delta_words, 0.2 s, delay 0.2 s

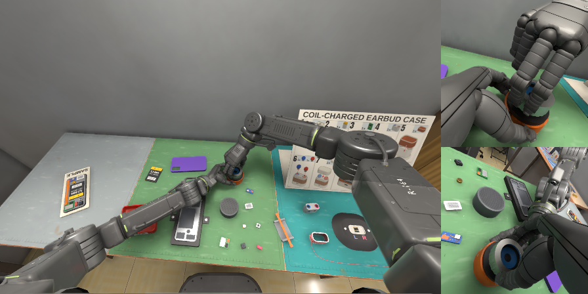R 57 581 363, 0 100 0, -77 0 -64, 47, tips 12 8 105, 20 68 105, 5 68 105, -8 34 55, -18 33 49. L 45 617 363, 86 50 9, 10 0 -99, 57, tips 13 -4 105, 20 -74 105, 5 -73 105, -8 -35 47, -18 -35 43. Base. Camera 1439, 0 77 64, 100 0 0

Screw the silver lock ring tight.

R right 1 down 1 away 1 tipaway 1 cw 48 tipright 1 close 16t502516498i499491499m500492498r500500497l500500497 L down 1 tipaway 0 close 15t503455487i498526496m499519496r500500500l500500500 B500500500
